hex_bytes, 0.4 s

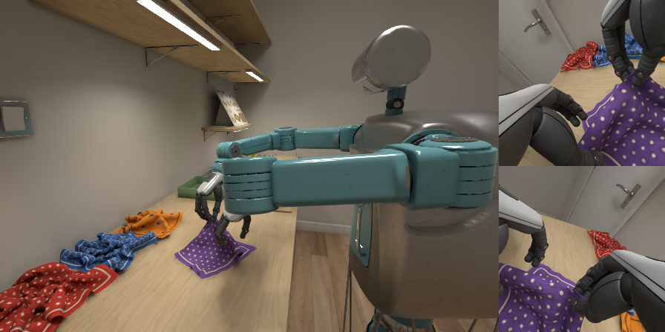R -112 326 721, 12 98 -14, -76 0 -66, 1, tips 16 42 123, 21 56 125, 4 58 125. L -43 354 642, -14 97 17, 83 2 56, 52, tips 15 -13 124, 21 -80 126, 4 -80 125. Base. Camera 1220, 0 22 98, 100 -1 0

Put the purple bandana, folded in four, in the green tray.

800800800800800800FFF8008008008008008008008008007FD8038FA80080080076B800800800800800800800800800800800800
